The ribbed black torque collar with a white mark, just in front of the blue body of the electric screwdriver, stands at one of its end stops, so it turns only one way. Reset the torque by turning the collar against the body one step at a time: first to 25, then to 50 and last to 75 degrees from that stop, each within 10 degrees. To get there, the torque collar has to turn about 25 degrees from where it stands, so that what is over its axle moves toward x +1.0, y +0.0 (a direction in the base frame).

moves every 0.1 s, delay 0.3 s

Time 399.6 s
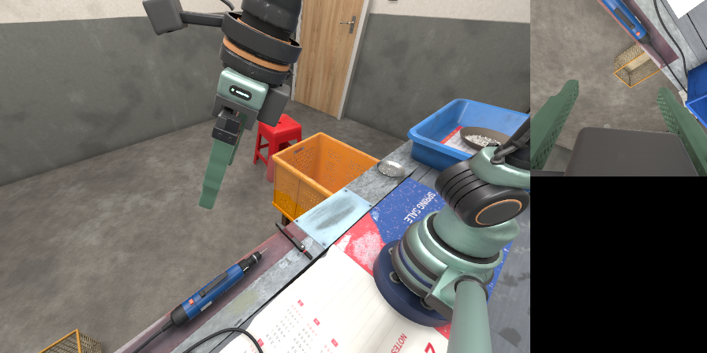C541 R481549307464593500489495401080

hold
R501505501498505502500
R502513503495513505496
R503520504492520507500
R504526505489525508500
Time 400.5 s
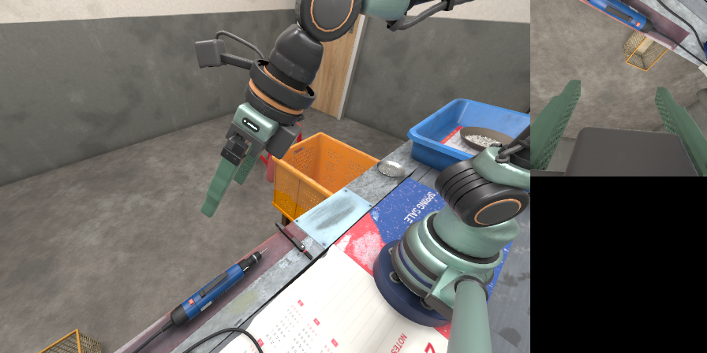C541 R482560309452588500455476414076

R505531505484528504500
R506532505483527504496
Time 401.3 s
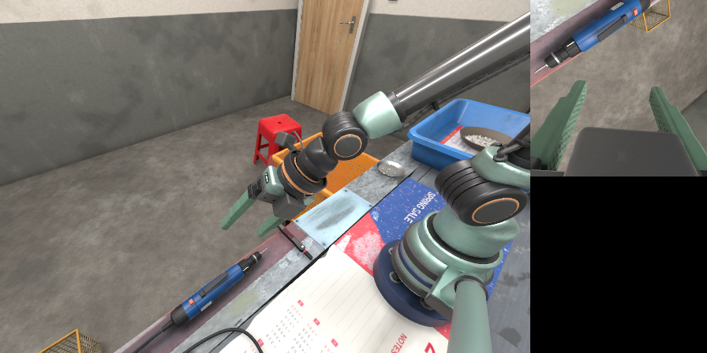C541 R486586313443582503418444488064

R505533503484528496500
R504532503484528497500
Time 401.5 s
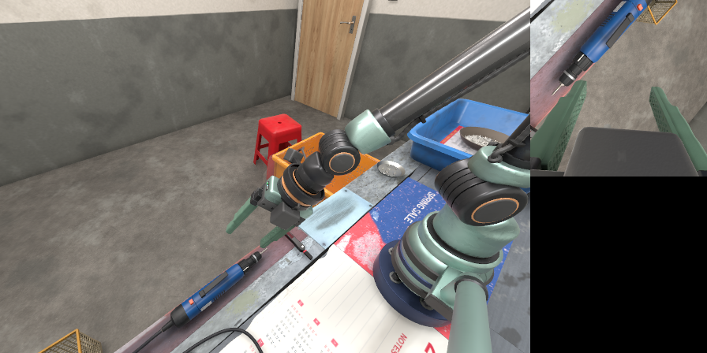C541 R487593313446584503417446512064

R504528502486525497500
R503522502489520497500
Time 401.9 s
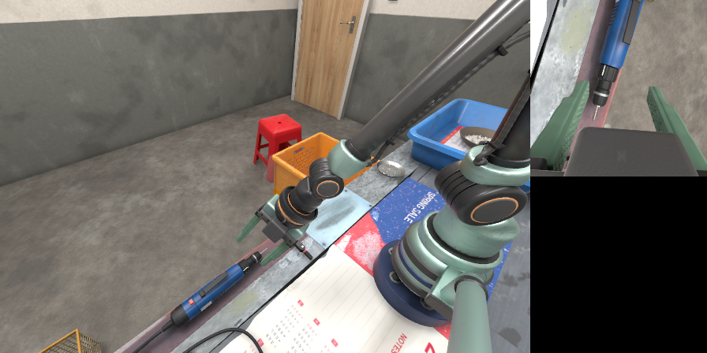C541 R489609315452588503431460561059

hold
R500501500500500500493
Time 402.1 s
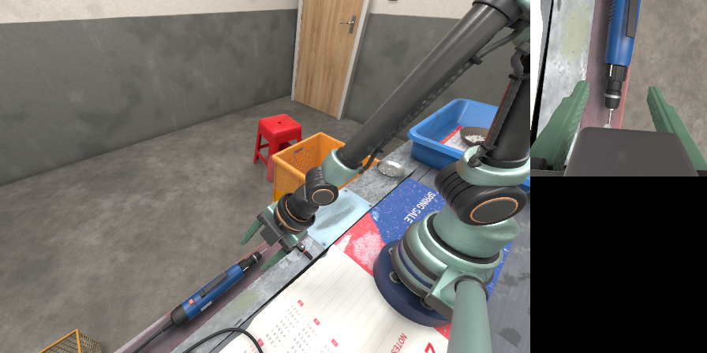C541 R490612315454589503437465569059

R497507500
R493514501500500501493
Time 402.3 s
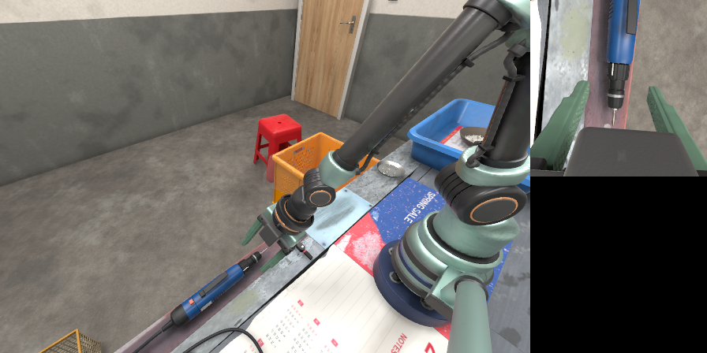C541 R490612315455589503438466570059

R489521501500501501493
R488524501500501501493
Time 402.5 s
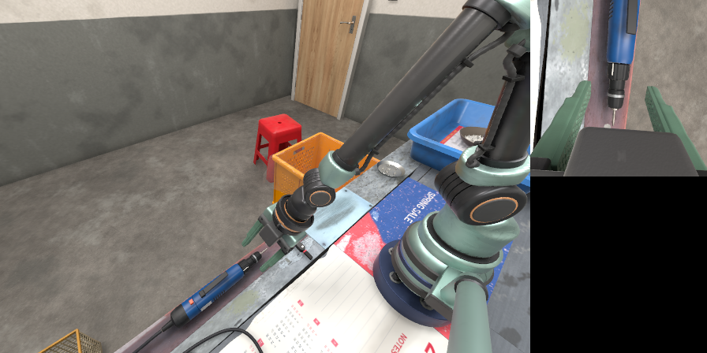C541 R490613315455589503438466571052

R489521501500500501492
R492515501500500500493
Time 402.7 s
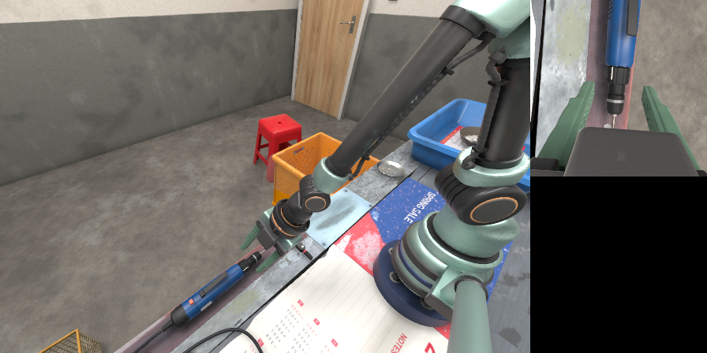C541 R488617315454589504438466571045

R496508501500500500493
R499503500500500500493
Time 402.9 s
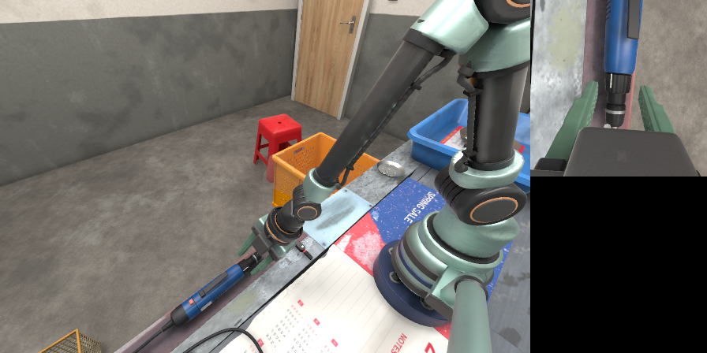C541 R485622316454589504439466571037

R500500500500500500493
hold
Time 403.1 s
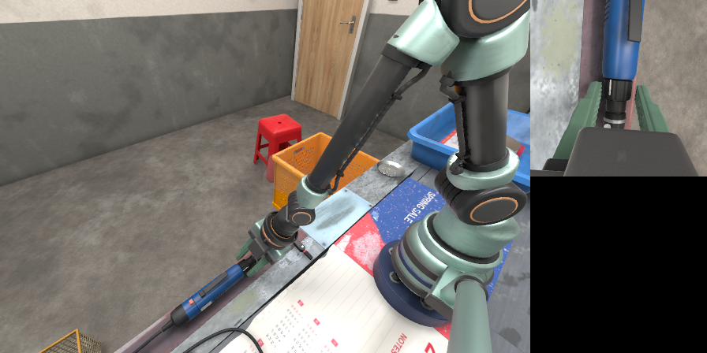C541 R484625316454589504439466571030

hold
R500500500500500500493
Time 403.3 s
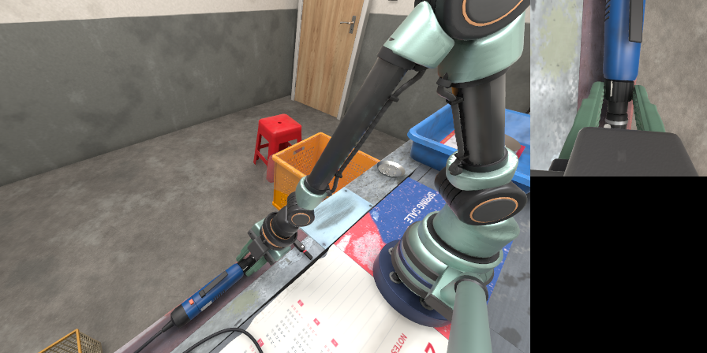C541 R484625316454589504439466571029

R500501500499501498500
R500502500499502495500
R500503500498502489500
R501503500498503484500
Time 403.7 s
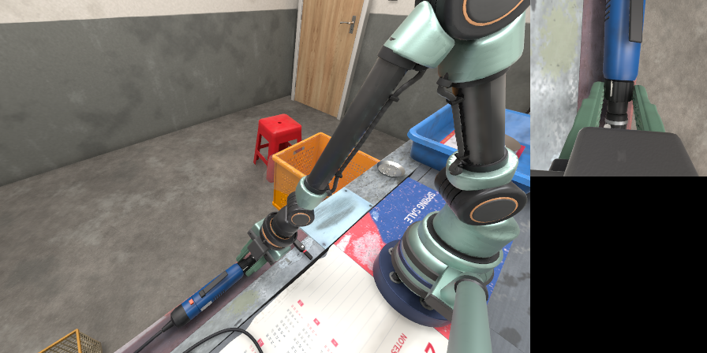C541 R484625316454589504439466571029

R501503499498503482500
R502503498498502481500
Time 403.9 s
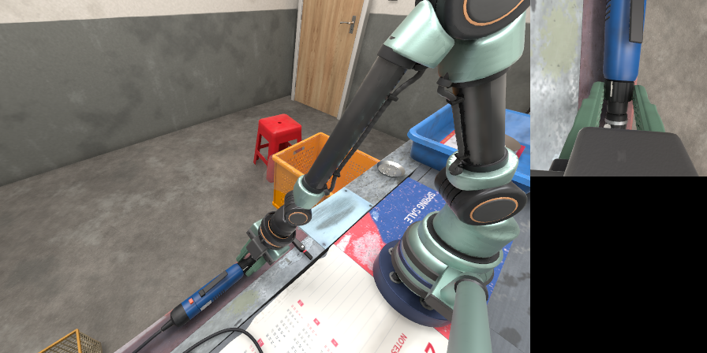C541 R484625316457590503438468572029

R502502498498501481500
R502502498498501482500
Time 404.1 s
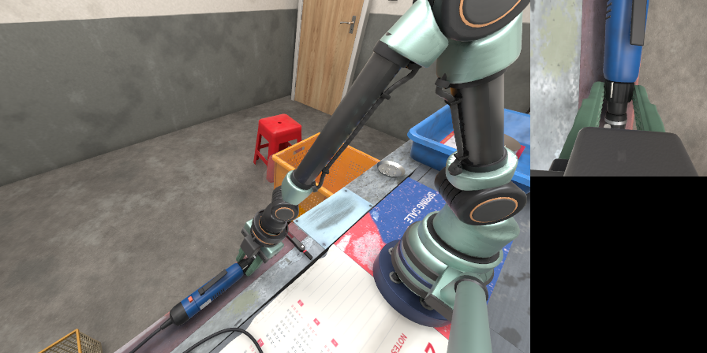C541 R484626316468595503437477574029

R501502499499501485500
R501502500499500488514
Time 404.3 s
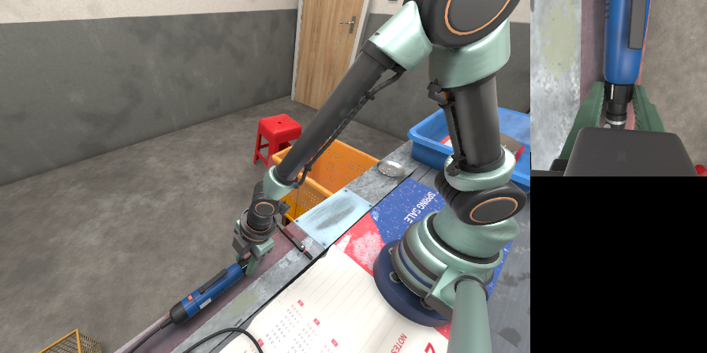C541 R484626316482598501435487575029

R500500500
R500499500500500498500
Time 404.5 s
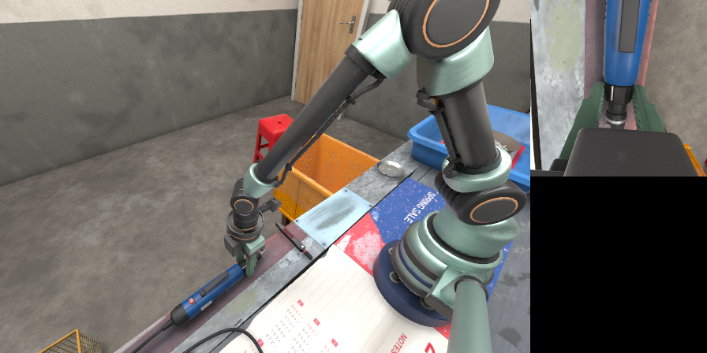C541 R484626316496600500435497576029

R500498500
hold
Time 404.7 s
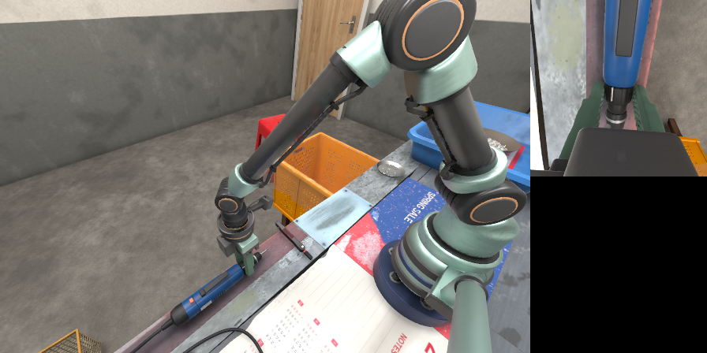C541 R484626316506600500435504576043

hold
hold
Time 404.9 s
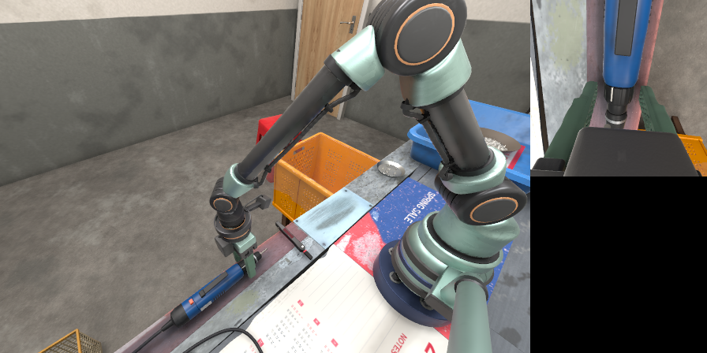C541 R484626316507600499435505576043

hold
hold
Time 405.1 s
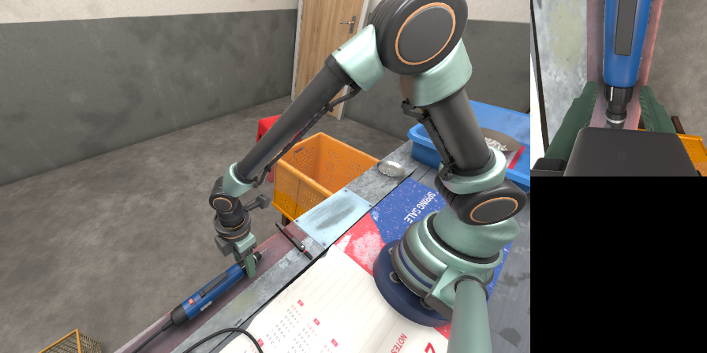C541 R484626316507600499435505576043

R499500500501500510500
R498501500502500521500
R498501500502499527500
R498500500503497528495
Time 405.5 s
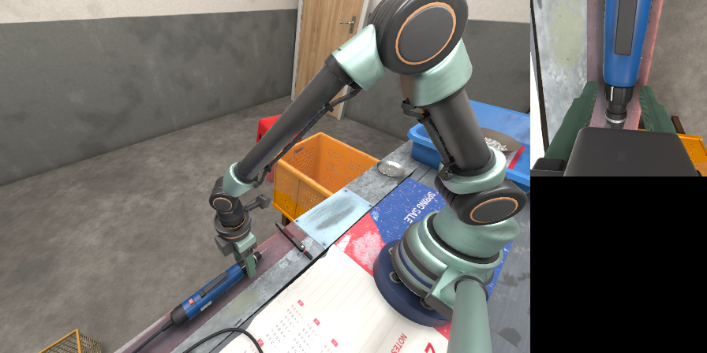C541 R484626316505600500435503576043

R498499500503496524500
R498498501503497519493
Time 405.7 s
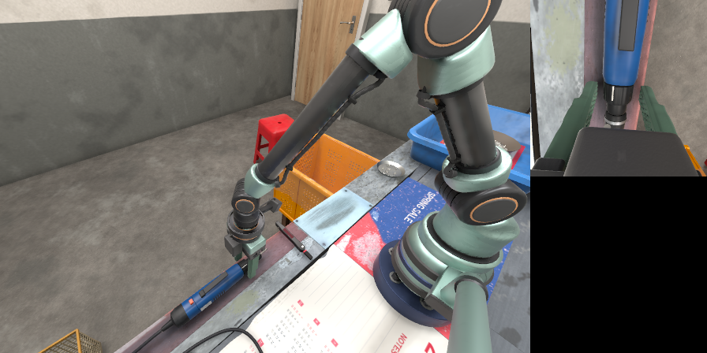C541 R484626316486599501435490576043

R499498501502498511493
hold
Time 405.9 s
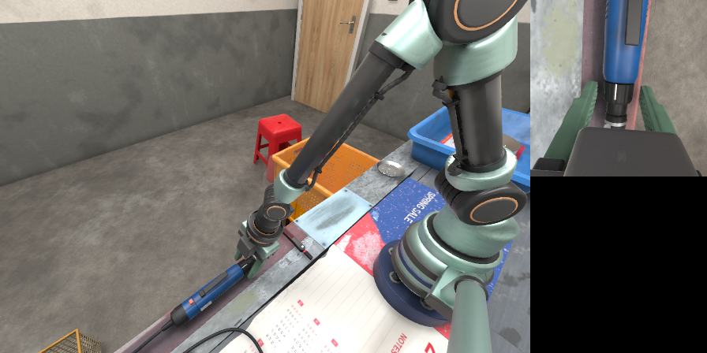C541 R484626316466594503437475573038

R499500500500500500493
hold
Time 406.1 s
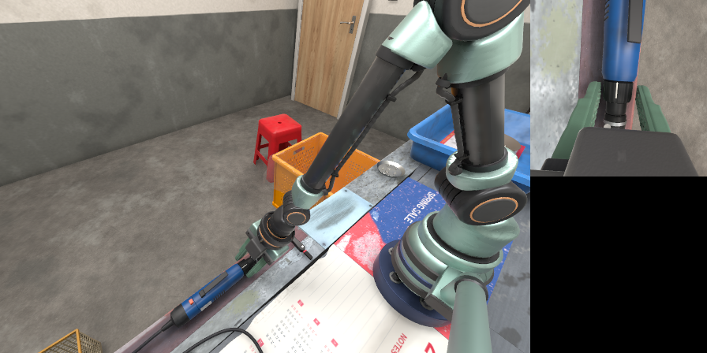C541 R484625316454589504439466571031

hold
hold
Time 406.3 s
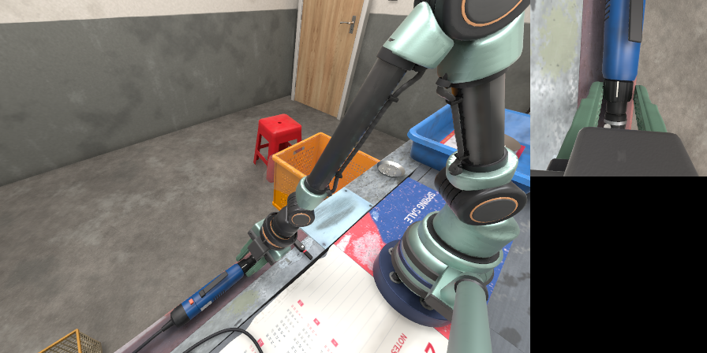C541 R484625316454589504439466571029

R499501500499501498493
R500502500499501495500
R500504500498502490500
R500504500498503485500
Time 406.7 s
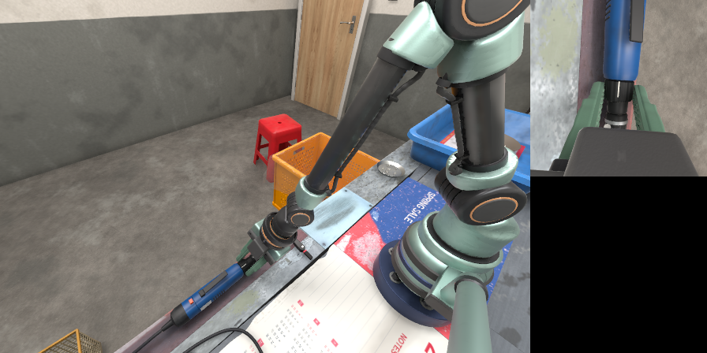C541 R484625316454589504439466571029

R500502499498503482500
R501502499498502481500
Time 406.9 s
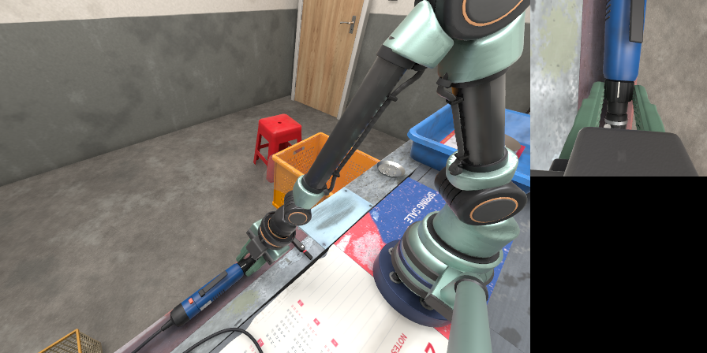C541 R484626316459591503438470572029

R501502499498502482500
R501502499498502482500
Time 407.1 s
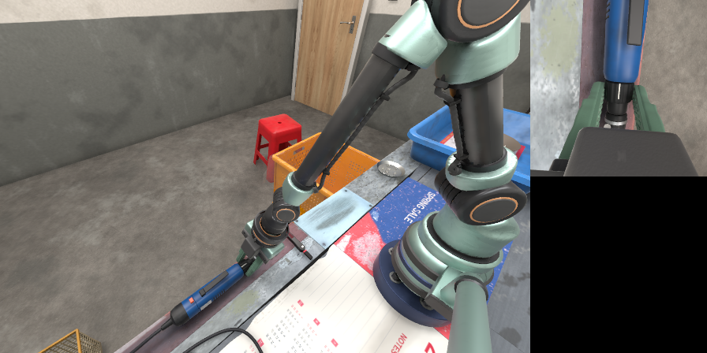C541 R484626316471596502436479574029

R501502499499501485500
R501502500499500489514
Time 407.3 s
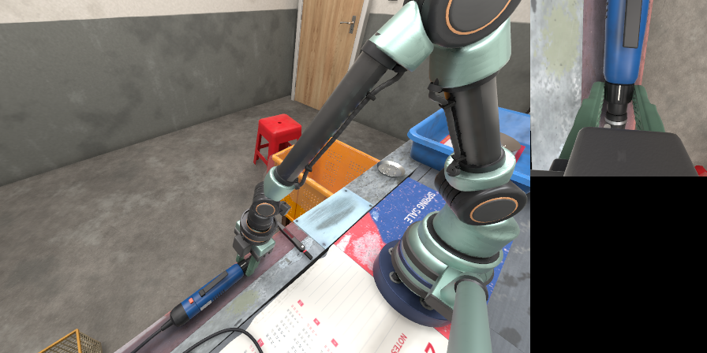C541 R484626316481598501435487575029

R500500500
R500499500500500498500
